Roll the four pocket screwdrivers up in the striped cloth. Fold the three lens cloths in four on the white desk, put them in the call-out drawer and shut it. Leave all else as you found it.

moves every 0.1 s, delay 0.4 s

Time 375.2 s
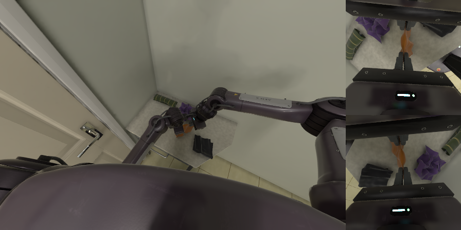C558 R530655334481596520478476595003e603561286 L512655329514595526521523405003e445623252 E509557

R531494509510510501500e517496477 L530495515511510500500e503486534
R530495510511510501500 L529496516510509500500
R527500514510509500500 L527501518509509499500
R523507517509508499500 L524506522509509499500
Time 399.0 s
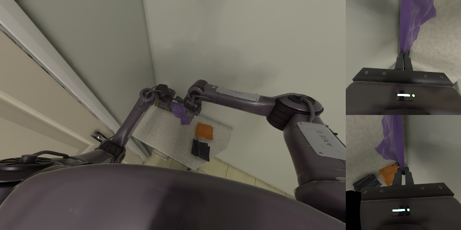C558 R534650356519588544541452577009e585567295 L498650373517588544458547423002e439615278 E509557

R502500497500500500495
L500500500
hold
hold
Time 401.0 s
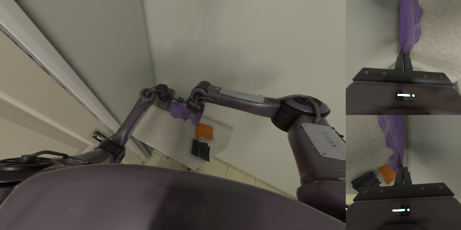C558 R537651354519588544541452578002e588567293 L497651374516588545458547422002e439615278 E509557

hold
hold
hold
R500499504 L499500505
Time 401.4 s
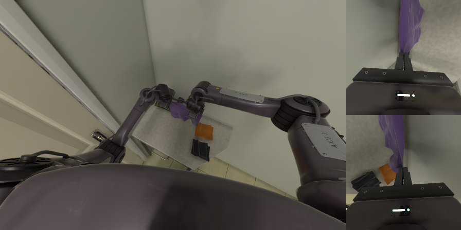C558 R537651354519588544541452578002e588567293 L497651374516588545458547422002e439615278 E509557

R501500510 L499501512
R501500513 L498502515
R501501511 L498502514
R500505504 L498505506
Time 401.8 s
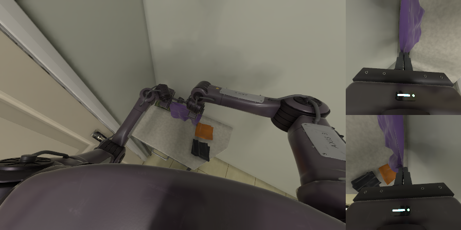C558 R537651354519588544541452578002e588567293 L497651374516588545458547422002e439615278 E509557

R500509497 L497508498
R499510494 L496510495
R499510493 L496510493
R496509487499500500500 L493509488499500501500
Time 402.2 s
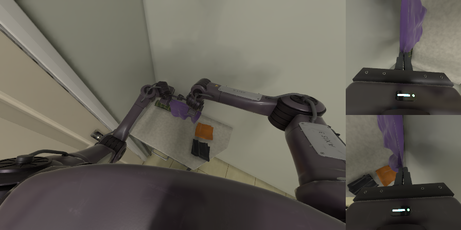C558 R537651360519588544541452578002e586567294 L497652380516588544458547422002e440613282 E509557

R492508481498500500500 L490508483
R491507478498500501500 L488507479498499501500
R491508478497501501500 L487507478498499502500
R491512477497501501500 L487511478497500502500
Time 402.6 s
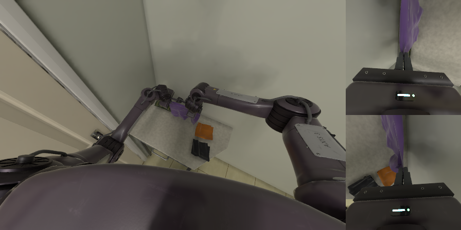C558 R536656358519588544541452578002e585569294 L496657378516588544458547422002e437613282 E509557

R490515476496500501500e496508499 L487515477496500502500
R489517475496500502500e495508499 L487516477496499502500
R489518475496500502500 L486517476496499503500
R489521475495500502500 L486520476495500503500
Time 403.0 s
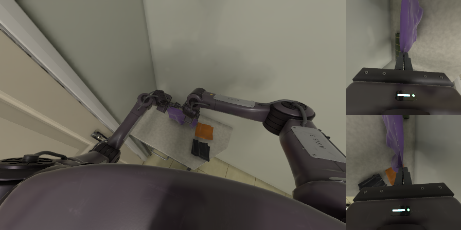C558 R531660350517590541542456579002e584572293 L491661370514590542457544421002e434616276 E509557

R489524474494500502500 L486523475494500503500
R490525474493500503500 L486525475493500502500
R490525474493500503500 L486526475493500502500
R489526474494500503500 L486525476493500503500
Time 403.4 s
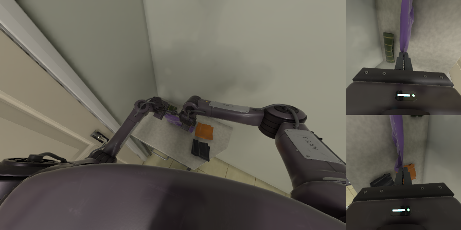C558 R526667340514592535543462582002e583576292 L486668360512593536456537418002e431618269 E509557

R490524476494500503500 L487523478494501503500
R495515484 L491514485
L496505494499500501500
hold
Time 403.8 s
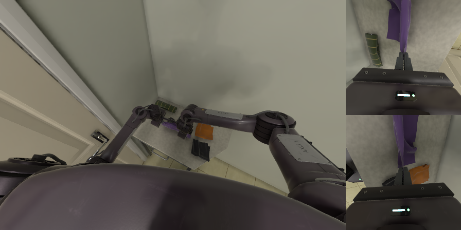C558 R520678330510596526545472585002e580582290 L480679350509596526455527415002e429619263 E509557

hold
R497511488496500501500 L494509490497499501500
R492522478494500503500e493509497 L488520480494500502500
R490525474493500503500 L486524475492500502500
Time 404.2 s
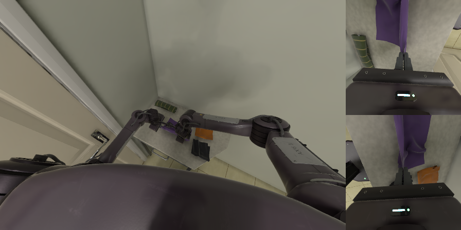C558 R518684325508597523545476586002e579586289 L478685345508597522453523415002e428619261 E509557

R490524475493500503500 L486524476492500502500
R490525475493500503500 L487524476492500502500
R491524477493500503500 L487523478493500502500e502501495
R496515485 L492514486496500502500
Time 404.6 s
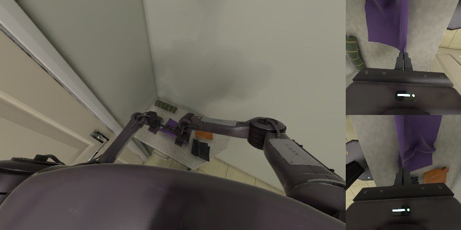C558 R515690320505598517546483587002e577588288 L475690340506599515453517413002e427619259 E509557

R501505493
hold
R502500497
R502500497499500500500 L498500499
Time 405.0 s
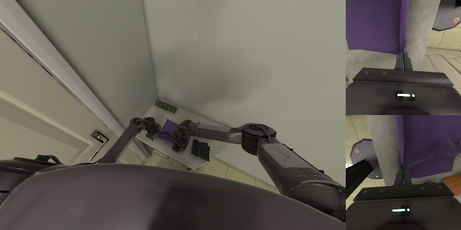C558 R510700311500600507547493588002e574594285 L470700331505600504453506412002e428620257 E509557

R500502495498500501500 L497501497499499501500
R499505493497500501500 L496503494497500502500
R499506492497500501500 L496503493497500503500
R499506492497500501500 L496503494497500502500
R501506495 L498504498
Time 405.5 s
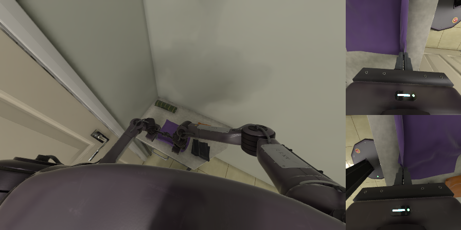C558 R510700310499600507547494588002e573594285 L470701330504600504452506412002e428620256 E509557

R503505499 L500504502
R504505501 L500504503
R505505502 L501504503
R505505501 L500504502
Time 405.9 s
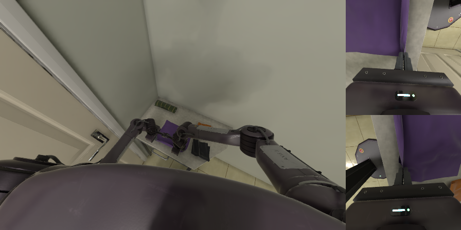C558 R509703308497600503547499588002e572596284 L468703328502600499452501412002e429620257 E509557

R504505499 L500502501
R504505498 L499501500
R504505498500500499510 L499502500500499501510
R504505498499500499508 L499501500500499501508
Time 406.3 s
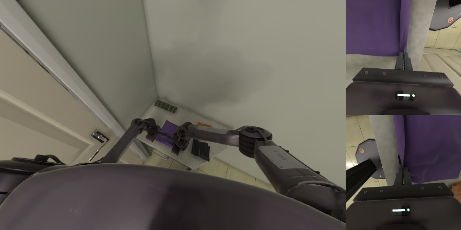C558 R509704309497600503547499588002e572596284 L469705329502600499452500412002e430620259 E509557

L499501500500500501500
hold
R501502499
hold
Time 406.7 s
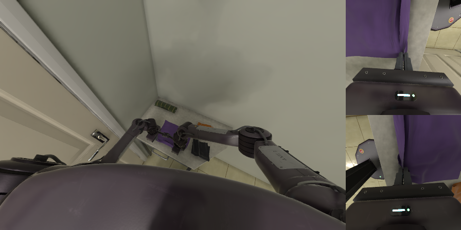C558 R509705310496600503546499589002e571596284 L469706330502600499453500412002e430620260 E509557

hold
hold
hold
hold
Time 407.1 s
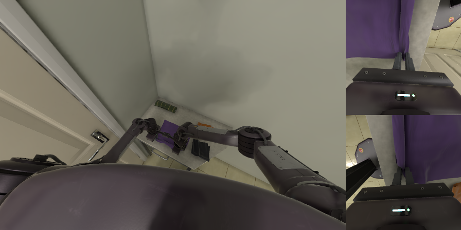C558 R510706309497600502546499589010e571596284 L469706330501600499453500412010e430620260 E509557

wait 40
R501501498500501500508 L500501497500500500508
R500501497 L500501496
R499501495500500500516 L499501495500500500516
R498501493 L498501493
R498501493500500500519 L498501493500500500524
R499501495 L498501494
R499501495500500500508 L498501494500500500509
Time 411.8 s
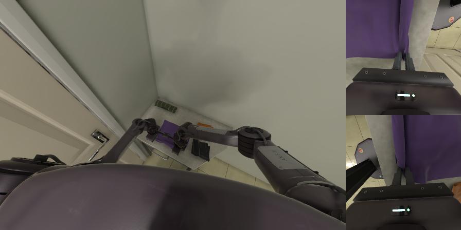C558 R510706309498600502547499588010e571597284 L469706330501600499453500412010e429620260 E509557

R498501494 L498501494
R498501495 L499501494
R498501494 L498501493
R498501493 L498501493
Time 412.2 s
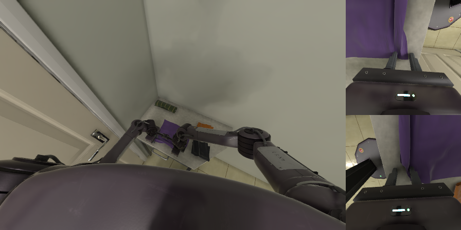C558 R509706307498600503547499588040e571597284 L468706328501600500453500412040e428620258 E509557

hold
R500500497 L500499497
R501493499 L501492499
R501485500 L502485500
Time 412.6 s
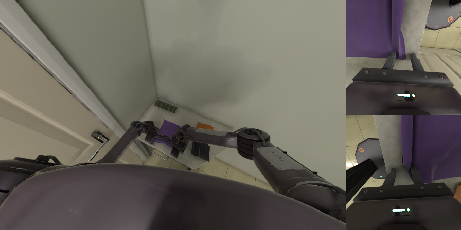C558 R508706305498600503547498588042e570598283 L467706326502600500453501412042e427620256 E509557

R502480502e507490506 L502481501
R502481501 L502481501
R501488500 L502488500
hold
